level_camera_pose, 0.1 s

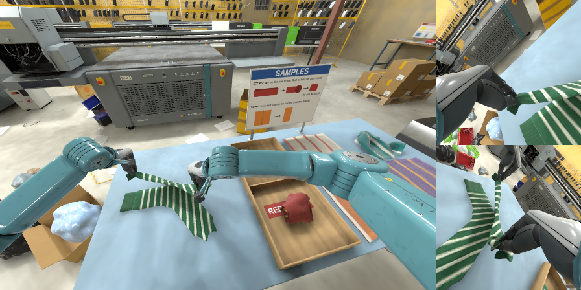R -65 456 289, 0 100 0, -69 1 72, 0, tips 15 38 125, 22 50 126, 6 50 125. L -334 455 357, -1 100 -1, 23 -1 -97, 0, tips 15 -37 125, 22 -49 125, 2 -47 124. Base. Head 0 42. Camera 1384, 0 67 74, 100 0 0
R484614322500600500431501572000t500500500i500500500m500500500 L417614339499600499523499403000t500500500i500500500m500500500 B500500500 E500500

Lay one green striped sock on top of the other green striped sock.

R484615323t505540479i496475487m499488493 L417615340t505463481i497523487m503510495 E501499
